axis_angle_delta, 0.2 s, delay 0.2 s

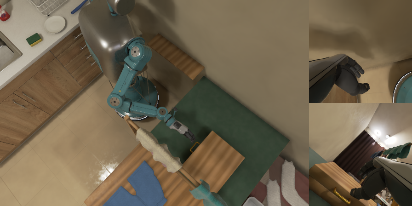R 59 -716 940, 17 -69 -70, 14 -69 71, 42, tips 15 18 125, 21 75 125, 4 75 125. L 163 293 512, -26 -21 -94, -72 -60 34, 30, tips 15 -24 124, 21 -69 125, 4 -69 125. Base. Camera -201 -851 2226, 15 32 -94, 83 -56 -6

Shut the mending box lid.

right position: 0.3 3.0 2.8; rotation: 0.95 0.32 -0.02 12.5; gripper: 5.6; thumb: 0.0 -0.8 0.0; index: 0.0 0.8 0.0; middle: 0.0 0.8 0.0
left position: 0.0 0.0 0.0; gripper: 3.0; thumb: 0.0 0.0 0.0
base: 0.0 0.0 0.0
